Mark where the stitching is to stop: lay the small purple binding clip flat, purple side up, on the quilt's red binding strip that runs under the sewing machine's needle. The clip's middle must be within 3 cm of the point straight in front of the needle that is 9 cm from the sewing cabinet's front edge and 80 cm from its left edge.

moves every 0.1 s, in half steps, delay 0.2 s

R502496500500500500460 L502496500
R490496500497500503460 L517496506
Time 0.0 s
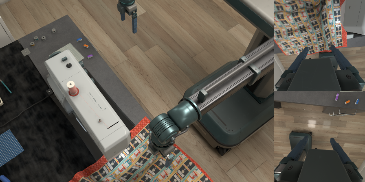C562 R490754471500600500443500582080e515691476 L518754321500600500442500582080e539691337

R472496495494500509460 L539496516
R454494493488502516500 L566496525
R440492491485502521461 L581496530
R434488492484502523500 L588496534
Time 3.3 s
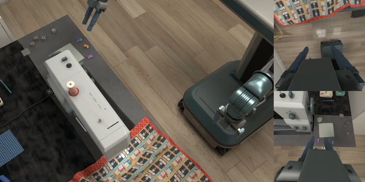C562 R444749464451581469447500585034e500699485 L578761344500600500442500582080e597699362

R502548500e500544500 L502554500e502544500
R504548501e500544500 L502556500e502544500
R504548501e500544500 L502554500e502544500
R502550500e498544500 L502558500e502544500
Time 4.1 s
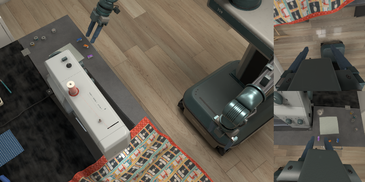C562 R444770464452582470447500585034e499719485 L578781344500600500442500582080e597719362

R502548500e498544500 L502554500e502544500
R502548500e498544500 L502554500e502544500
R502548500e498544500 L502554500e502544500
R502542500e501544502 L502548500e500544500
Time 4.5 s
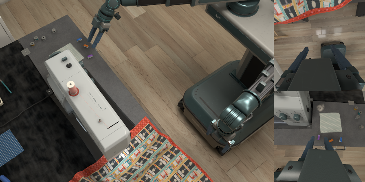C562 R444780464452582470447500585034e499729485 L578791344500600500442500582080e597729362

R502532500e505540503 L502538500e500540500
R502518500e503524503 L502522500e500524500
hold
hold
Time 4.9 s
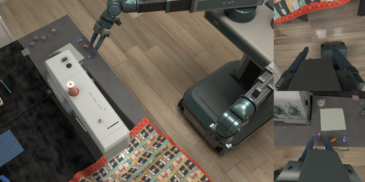C562 R444789464451581469447500585034e500738485 L578800344500600500442500582080e597738362

R489506493506502493500
R479518485510502484500
R481526485514502479500
R491524494514502479500
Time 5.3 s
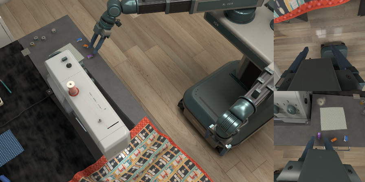C562 R442790462453584472448500585034e495737482 L578800344500600500442500582080e597737362

R497518497511500480500
R500514500510500484474
R502508500507500487500
R502502500504500493500
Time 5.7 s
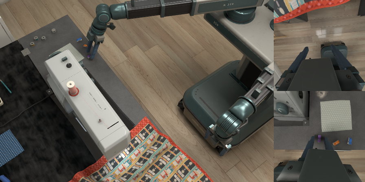C562 R440795461467592480448500586034e485737477 L578800344500600500442500582080e597737362

hold
R502498500
hold
hold
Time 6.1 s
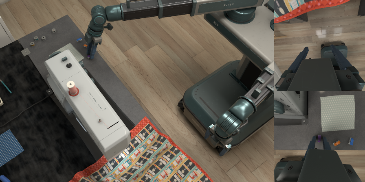C562 R440797461471594483449500586010e483737476 L578800344500600500442500582080e597737362

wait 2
R503488497494500509500
R509478490487500519500
R522468470485498527500
R536464447485496527500
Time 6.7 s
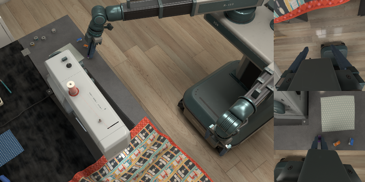C562 R440796460467592480449500586010e488737477 L578800344500600500442500582080e597737362

R550472424487494519500
R557484413494494509500
R559492405497492503500
R561496404500492502500
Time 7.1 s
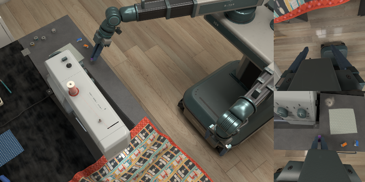C562 R448790447454583470446500584010e503737470 L578800344500600500442500582080e597737362

R561496406500494500500
R561496406498494500500
R562498406498492500500
R562498406500492500500
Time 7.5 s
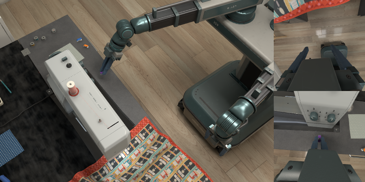C562 R461790427454583468442500581010e514737454 L578800344500600500442500582080e597737362

R560498406500492500500
R560496406500492500500
R561496406500492500500
R561496406498494500500
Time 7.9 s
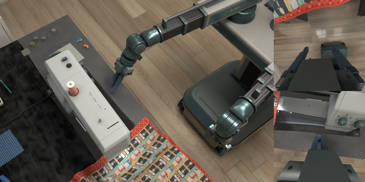C562 R474790406456583465437500578010e524737438 L578800344500600500442500582080e597737362

R561496406498494500500
R561496406500492500500
R561498406500492500500
R560498410498492500500
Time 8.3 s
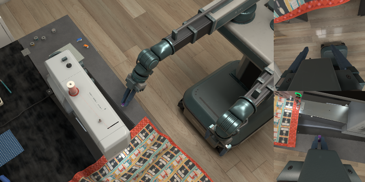C562 R487790385458583463433500575010e534737422 L578800344500600500442500582080e597737362

R549496426498494500500
R536496445500496500500
R520498470
hold
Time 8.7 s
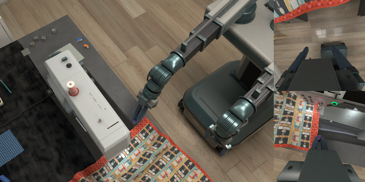C562 R498790367460583461430500571010e541737409 L578800344500600500442500582080e597737362

R501496502498498500500
hold
hold
hold
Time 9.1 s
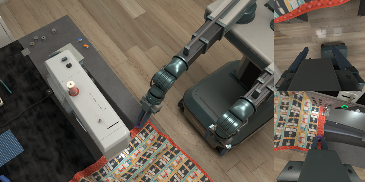C562 R500790365461583460429500571010e541737408 L578800344500600500442500582080e597737362

hold
hold
R500498502
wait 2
R501496502
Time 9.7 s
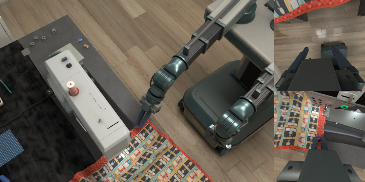C562 R499790365461583460429500570010e541737408 L578800344500600500442500582080e597737362

hold
R493504496505500497500
R482516483513500489500
R478522480516500483500
R488520489514500485500
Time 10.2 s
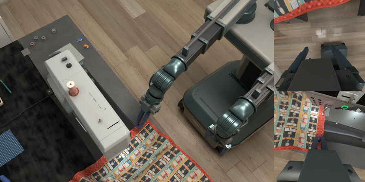C562 R497791363464586464429500570010e537737405 L578800344500600500442500582080e597737362

R499514498511500488500
R502508500510500492500
R500504502506500493500
hold
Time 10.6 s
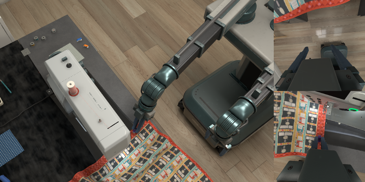C562 R496795361472592472429500570010e530737398 L578800344500600500442500582080e597737362

hold
hold
hold
R502496500502500500514
hold
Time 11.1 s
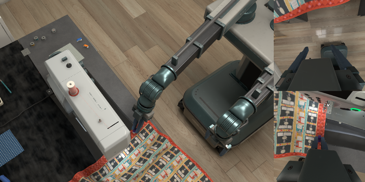C562 R495796362474593473429500570010e529737397 L578800344500600500442500582080e597737362

hold
hold
R500494502498500501500
R500488502492500506500
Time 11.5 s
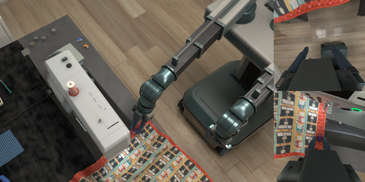C562 R496796362473593474429500570024e530737397 L578800344500600500442500582080e597737362

R501480502486500513500
R503468503481500520500
R506458510475500525540
R516452529475500527540
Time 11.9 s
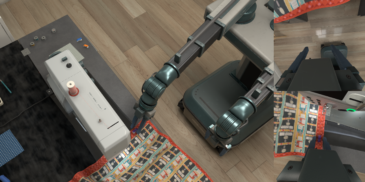C562 R496792362465587465429500570024e535737402 L578800344500600500442500582080e597737362

R524452551478502523540
R535462575482500516540
R542474589489500512536
R544482595492500508500
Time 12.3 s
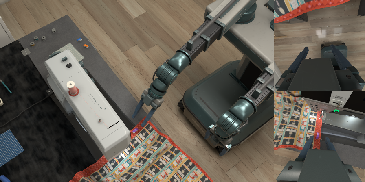C562 R502783374451573451429500571063e548737420 L578800344500600500442500582080e597737362

R544486595495500505500
R539488582497500503500
R530492563497500503500
R517494533
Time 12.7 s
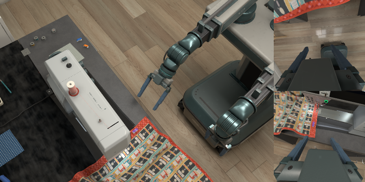C562 R510781393448569449429499571080e560737440 L578800344500600500442500582080e597737362

hold
hold
hold
hold
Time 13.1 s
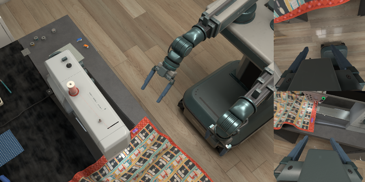C562 R512780395448568448429500571080e563737445 L578800344500600500442500582080e597737362

hold
hold
R501498502
hold
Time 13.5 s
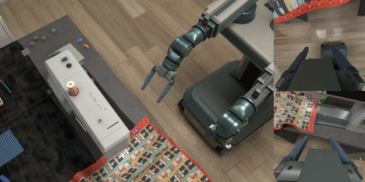C562 R512780395448568449429500571080e563737445 L578800344500600500442500582080e597737362

hold
hold
hold
hold
